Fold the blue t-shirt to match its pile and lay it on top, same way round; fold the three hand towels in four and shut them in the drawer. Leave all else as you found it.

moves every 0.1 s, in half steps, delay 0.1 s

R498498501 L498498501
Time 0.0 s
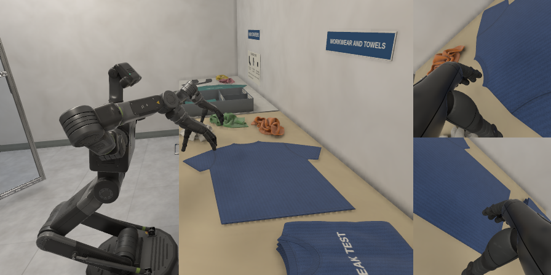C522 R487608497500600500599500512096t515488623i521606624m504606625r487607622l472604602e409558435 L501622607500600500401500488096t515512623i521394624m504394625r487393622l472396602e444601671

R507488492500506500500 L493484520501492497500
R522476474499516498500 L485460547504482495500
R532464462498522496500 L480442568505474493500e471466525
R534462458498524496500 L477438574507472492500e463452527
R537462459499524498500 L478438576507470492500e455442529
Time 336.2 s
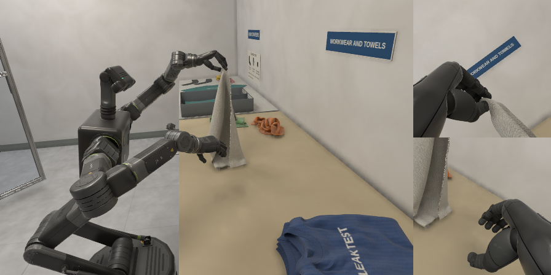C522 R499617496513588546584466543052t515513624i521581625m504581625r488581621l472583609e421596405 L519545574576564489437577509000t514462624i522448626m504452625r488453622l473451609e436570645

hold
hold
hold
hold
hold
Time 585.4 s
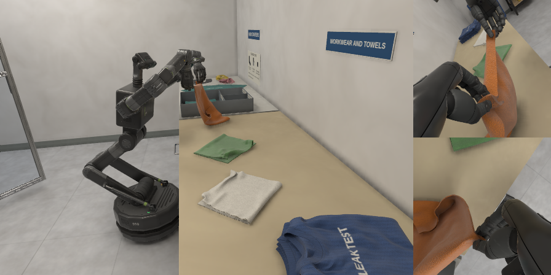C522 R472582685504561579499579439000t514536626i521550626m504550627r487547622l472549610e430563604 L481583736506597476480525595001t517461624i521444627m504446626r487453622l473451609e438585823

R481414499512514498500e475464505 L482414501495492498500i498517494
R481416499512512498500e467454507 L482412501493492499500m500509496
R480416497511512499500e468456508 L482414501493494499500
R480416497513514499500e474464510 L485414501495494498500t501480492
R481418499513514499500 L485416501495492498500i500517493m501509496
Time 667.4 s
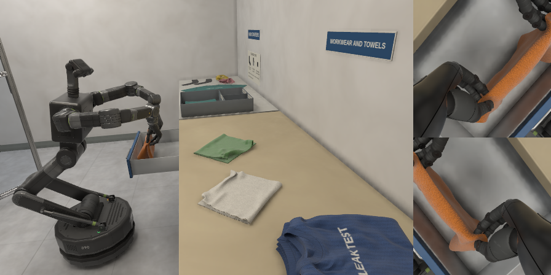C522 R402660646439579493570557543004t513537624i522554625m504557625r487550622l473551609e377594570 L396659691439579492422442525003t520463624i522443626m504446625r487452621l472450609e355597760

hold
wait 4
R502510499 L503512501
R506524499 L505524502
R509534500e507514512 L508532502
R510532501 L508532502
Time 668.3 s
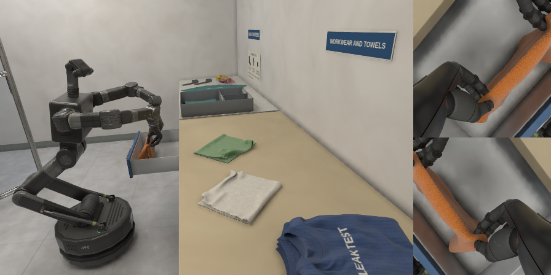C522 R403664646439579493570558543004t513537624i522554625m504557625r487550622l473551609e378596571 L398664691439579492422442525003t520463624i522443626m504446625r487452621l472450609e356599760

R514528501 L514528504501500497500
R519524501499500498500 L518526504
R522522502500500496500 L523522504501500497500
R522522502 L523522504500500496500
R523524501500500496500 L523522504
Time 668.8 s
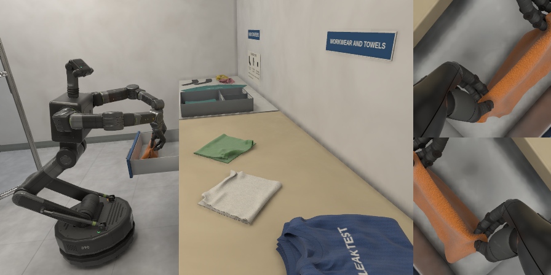C522 R408670647440580493570556543004t513537624i522554625m504557625r487550622l473551609e380600574 L403670692440580492421444525003t520463624i522443626m504446625r487452621l472450609e357603757

R523524501500500496500 L522524502502502495500e510508485
R522526502501500490500 L522526502503502489500
R522528502502500483500 L523528504502500483500
R522528502503500480500e501504502 L521528505501500481500
R522528502502500478500 L521528505503500480500
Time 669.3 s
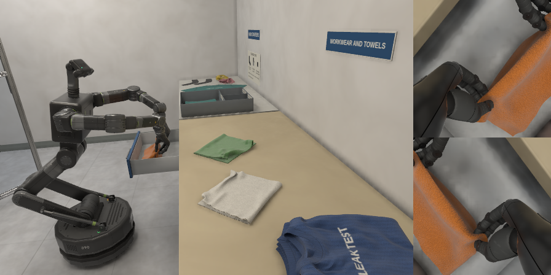C522 R414678648448585494575549544004t513537624i522554625m504557625r487550622l473551609e380603575 L409678693448585493416451524003t520462624i522443626m504446625r487452621l472450609e358605756

R523528501502500478500 L521530505503500480500
R522528502502500478500 L520530503502500478500
R518528499502500478500 L515528503504500477500
R512524500504500477500 L513522502503500476500
R509520500503502476500 L508520502503500476500
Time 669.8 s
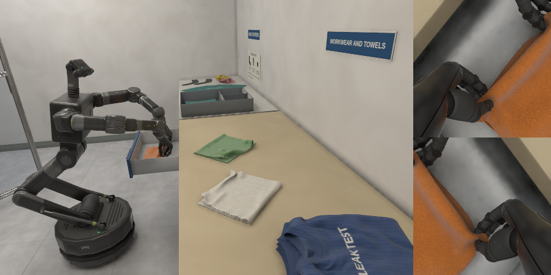C522 R420685648465593496583533545003t513538623i522555625m504557626r487550622l473551609e380604574 L415685693465594496409467523003t520462624i522442626m504445625r487452621l472450609e358608757

R509520500503500476500t504516495 L508520502503500476500
R509520500503500476500 L508522502503500476500i498514495e496506502
R507520501504500477500 L508520502504500477500
R504512500503500485500i498490496 L503512501501500486500
Rr500499500
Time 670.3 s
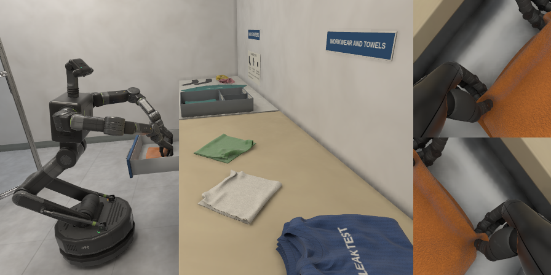C522 R423690649482598498588517545003t513539624i522555625m504558626r487550622l473551609e379606573 L417690694482598498404483523002t520461624i521442627m504445626r487452621l472450609e356609758

hold
hold
hold
R504500498501500493500 L505498502502500492500
R509498500499500487500 L511496503503500485500
R512498500500500484500 L513496502502500483500
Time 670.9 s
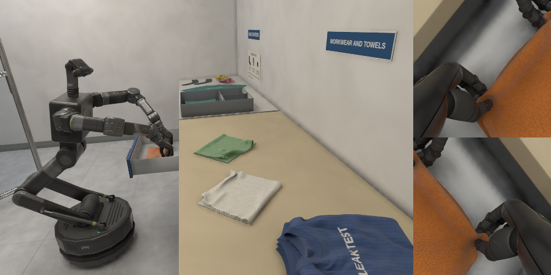C522 R424690649487599499588512545003t513539624i521555625m504558626r487549622l473551609e379607572 L419690694488599499403488523002t520461624i521442627m504445626r487452621l472450609e356610759

R513496502502500483500i499489496 L511496503503500485500
R509498500502500487500 L508496502501500490500
R502498499
L500498500
hold
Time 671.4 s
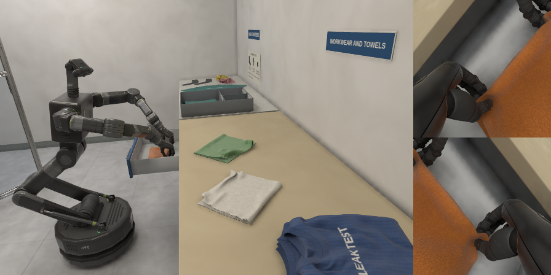C522 R426690649495600500589505545003t513539624i521556626m504558626r487549622l473551609e379608571 L421690694494600499403495523002t520460624i521441627m504445626r487452621l472450609e356611759

hold
Rt503513495i500491497m501494497r500502500l499501500 L498496501501500497500t497487495i499513495m500504497r500498501l500498500
R499498498t503502498i500499498m500501498r500508501l498508501 Lt496498499i500504498m500497499r500491501l499492501
R499496498t502491501i500509500m500508499r500515501l499512500 L498496501t496510500i500493499m500490499r499483501l499486501
R498496501501500497500t502487501i499512500m500510499r500518501l501516500 L498496501t496514501i500490499m501488500r500483500l500486500
R498494501t501486501i500511500m500509500r501512499l501510499 Lt496515500i499491498m500490500r501489499
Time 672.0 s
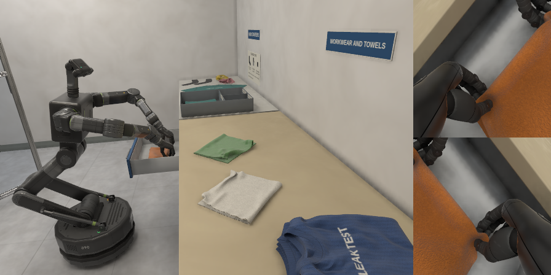C522 R427690649495600499589505545012t515535624i521561625m504563625r487560622l471561610e379608571 L421690694495600500403495522012t517465624i521438626m504438625r486440622l471439610e355611760

Rt500489501i500506500m500504500l501508500 L497494499499500498500t497511500i500495499m500496500r501494499l501493499
R498494501t500492500i500501500r500502499 Lt498508500i500499500l500495500
R498496501499500498500t500498500l500502500e503494505 L497494499501500497500t500501500r500499500
R498496501t500502500 Lt501497500i500499500r500502500l500501500
Rt500503500 Lt501490499i500502500m500501500r500504500l500504500
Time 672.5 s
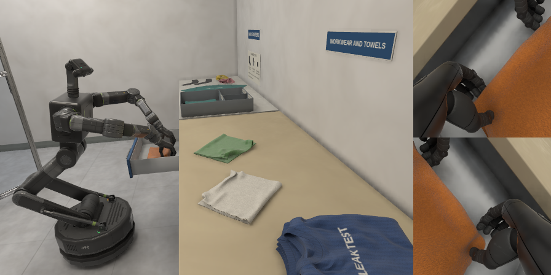C522 R427689649496600499589503545032t515522624i521568626m504569625r487569621l473571609e379607571 L421689694497600500403497522032t514478624i521431625m504431625r487431621l472429609e355611760

Lt502485497i500505498m500503499
Lt502483496i500508498m500504499
Lt501490498i500505499r500502500l500502500
Lt500499500i500501500r500502500
Lt499504502i500499501r500503500l500502500
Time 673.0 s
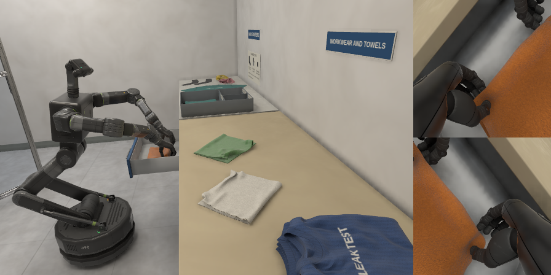C522 R427689649497600499589503545029t515524624i521568626m504569625r487569621l473571609e379607571 L421689694497600500403497522009t517461621i521437624m504435624r487435621l472434609e355611760

Lt499506502i500498501m500500501r500503500l500502500
R497486499 L497488499t499506502
R496472500501500497500 L497472499499500498500r500502500l501502500
R496462500 L496462500500500496500m500501500e498476505
R495462498500500496500 L496462500t500507501i500497500m500496500r500492500l500493500
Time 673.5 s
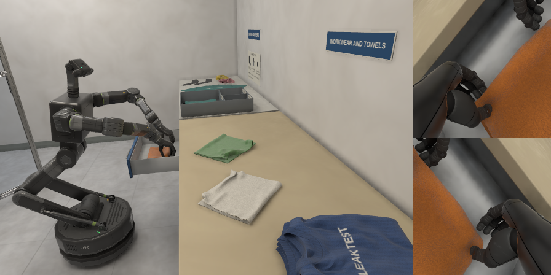C522 R426685649498600500589502545029t515524624i521568626m504569625r487569621l473571609e378605570 L421685694498600500403498522017t515468624i521435625m504436625r487440621l473437609e355608761

R495462498 L495462498501500497500l500493500
R495462498501500497500 L495460498501500497500l500493500
R487452498e494472489 L486452499
R477438496e492462489 L476440497t500501500
R470430498 L470430496
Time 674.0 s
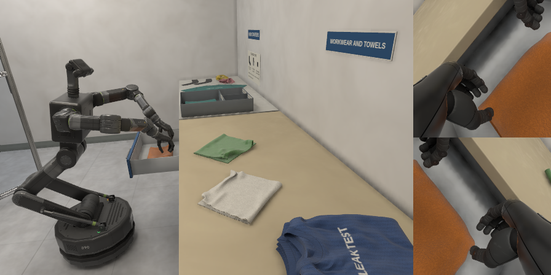C522 R424674649500600500589500545029t515525624i521568626m504569625r487569621l473571609e377599567 L418674694500600500403500522027t515474624i521432625m504431625r487431621l473429609e353602764

R467430498 L468430495
R469432497500500500500 L469432497500500500500
R470432496 L471432498
R469432497e486460487 L470432496e485462510
R469430497 L469430497e487458505
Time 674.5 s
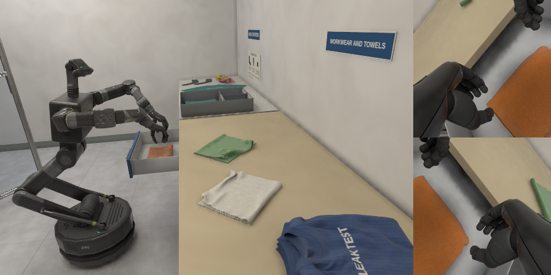C522 R416656648500600500589500545029t515525624i521568626m504569625r487569621l473571609e373590562 L411657693500600500403500522027t515474624i521432625m504431625r487431621l473429609e349593767

R469432497 L468430495e485458506
R469430497 L469430497
R469432497 L469432497
R470432498 L470432496
R478452498 L479452495
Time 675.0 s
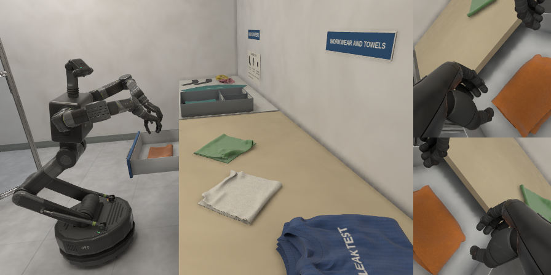C522 R409639647500600500589500545029t515525624i521568626m504569625r487569621l473571609e368581559 L403639692500600500403500522027t515474624i521432625m504431625r487431621l473429609e344584769

R490478499 L490480499
hold
hold
L498498501
R507494501500498500500t500496500i500505500m500505500r500505500l500505500 L506494499500498500500t500505500i500495500m500495500r500495500l500495500
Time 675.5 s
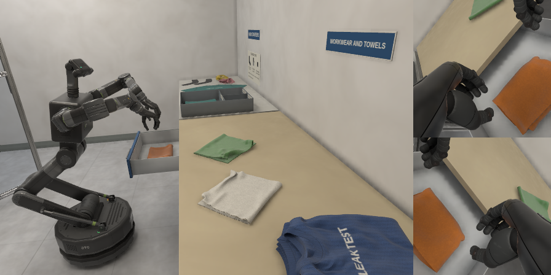C522 R408637647500600500589500545029t515525624i521568626m504569625r487569621l473571609e368580558 L402637692500600500403500522027t515474624i521432625m504431625r487431621l473429609e344583769

R534488500501494497500t500490500i500511500m500510500r500510500l500510500 L525486495499494498500t500511500i500489500m500490500r500490500l500490500
R560482497501490497500t500485500i500515500m500515500r500513500l500512500 L545480494501490497500t500515500i500485500m500485500r500487500l500487500
R572480495501488497500m500511500r500511500l501508500e507502508 L551480493500488496500t500512500r500489500e522484470
R573478496503486496500e508502511 L552478492500486496500l500495500e522488470
R572476497503486496500t500498500l500504500e510504515 L551476493500486496500l500497500e522490470
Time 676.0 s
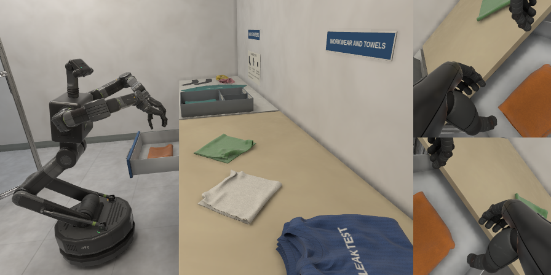C522 R422633646501600501585498553059t515510624i521584626m504584625r487584621l473584609e369580560 L413633690502600500401502514059t515490624i521417625m504416625r487416621l472415610e348580764

R570476498503486496500 L551476493498486496500e523492467
R572478497503488496500 L549480494498486496500
R572478497503488496500 L552478494500486496500
R570478498503488496500 L552478494501488497500
R561482499501488497500 L543480495501490497500
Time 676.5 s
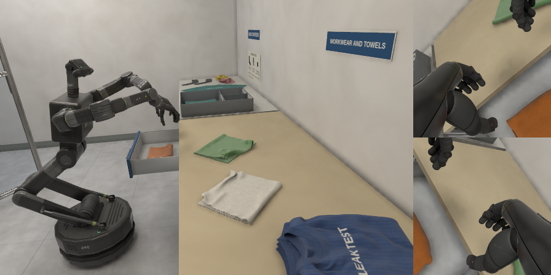C522 R441628646503600503578495562060t515509624i521584626m504584625r487585621l473587609e373583566 L426628689504600500400504502060t515491624i521416625m504415625r487415621l472413610e354579755

R534488500 L523488496
hold
hold
hold
hold
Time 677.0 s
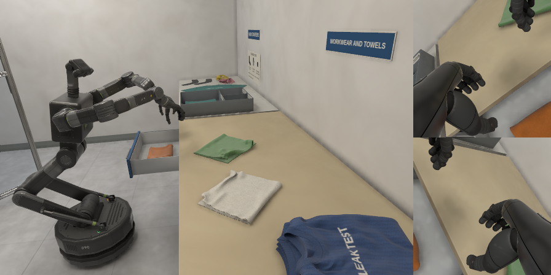C522 R445627646504600503576495565060t515509624i521584626m504584625r487585621l473587609e375584568 L429627688505600500400505500060t515491624i521416625m504415625r487415621l472413610e355579753

B501498501
B502493503
B503486506
B505480509
R499498494502500499500 B507473512
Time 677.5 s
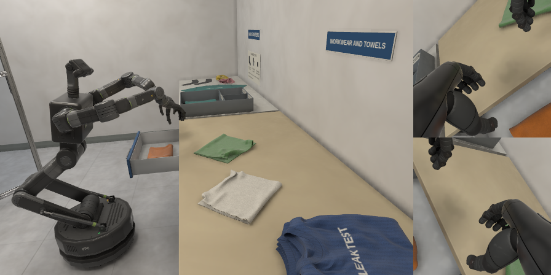C522 R447627644504600503575495566060t515509624i521584626m504584625r487585621l473587609e378584565 L431627687505600500400505498060t515491624i521416625m504415625r487415621l472413610e356579749

B508467515
B510461518
B512457520
B513452522
B514447524
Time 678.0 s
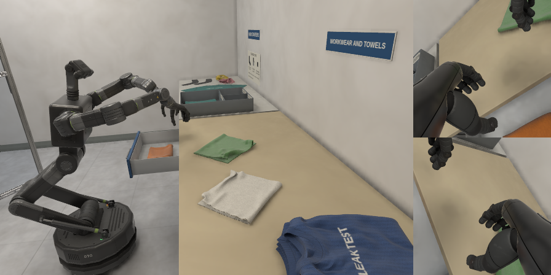C522 R456627636504600504571494570060t515509624i521584626m504584625r487585621l473587609e392584552 L437627677505600500400505492060t515491624i521416625m504415625r487415621l472413610e357579735

B515443526
B517438528
B518434530
B519432531
B520429533
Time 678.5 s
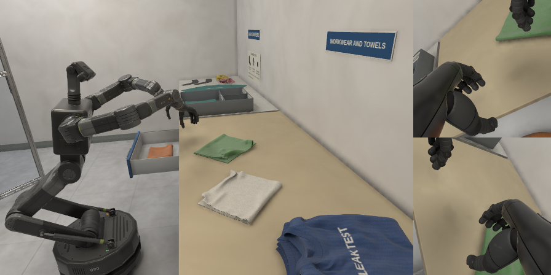C522 R470627623504600504563494577060t515509624i521584626m504584625r487585621l473587609e415584534 L447627662505600501402505482060t515491624i521416625m504415625r487415621l472413610e362579712

B520428533
B520426534
B520426533
B521425534
B521426534
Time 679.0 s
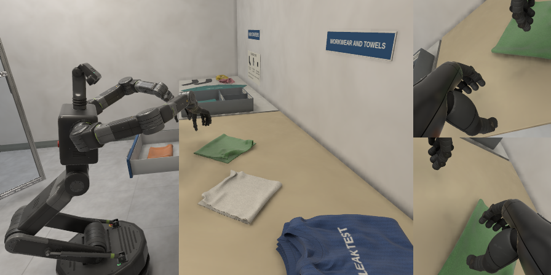C522 R489627610503600505554494584060t515509624i521584626m504584625r487585621l473587609e445584515 L461627646505600502405505470060t515491624i521416625m504415625r487415621l472413610e371579686

B520427534
B520428533
B519430532
B519433531
B517437529
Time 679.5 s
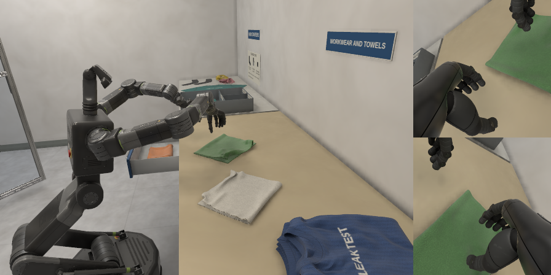C522 R508627601502600505544494590060t515509624i521584626m504584625r487585621l473587609e475584501 L477627633504600502409505460060t515491624i521416625m504415625r487415621l472413610e382579662

B517439528
B515444525
B514448524
B512453521
B511458519
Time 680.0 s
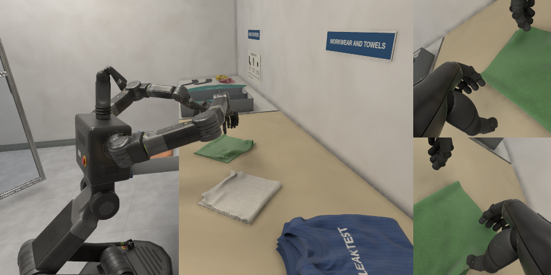C522 R524627595502600505535494593060t515509624i521584626m504584625r487585621l473587609e500584493 L490627624504600503413505451060t515491624i521416625m504415625r487415621l472413610e393579645

B510463517
B508469514
B506475512
B505482508
B503488505
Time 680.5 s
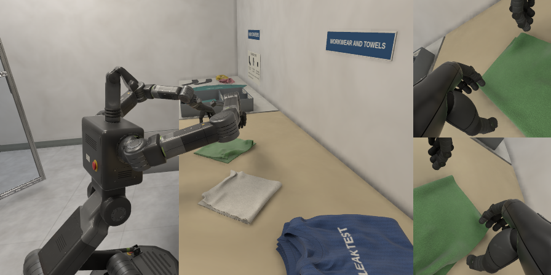C522 R533627592501600505531494595060t515509624i521584626m504584625r487585621l473587609e513584489 L497627620504600503415505447060t515491624i521416625m504415625r487415621l472413610e399579636

B502494503
hold
R496498500
hold
hold
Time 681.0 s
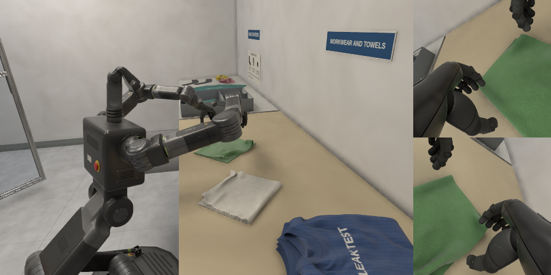C522 R533627592502600505530494595060t515509624i521584626m504584625r487585621l473587609e515584489 L497627620504600503415505447060t515491624i521416625m504415625r487415621l472413610e400579635

hold
R498526505 L500526504
R499556510 L503556510
R499576514 L504576511
R501572513 L504572511
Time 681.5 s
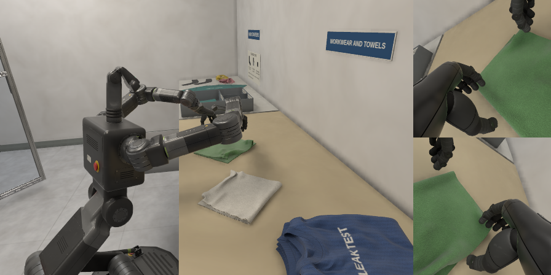C522 R533636594501600505530495595060t515509624i521584626m504584625r487585621l473587609e516589490 L498636621504600503415505447060t515491624i521416625m504415625r487415621l472413610e401584636

R499570514500502500500e502528520 L503572510e507534505
R498566513e502526520 L503568510e506532503
R498552508e501522515 L501552506e507528501
R498540501 L499538503e505522502
R497528499 L499528498
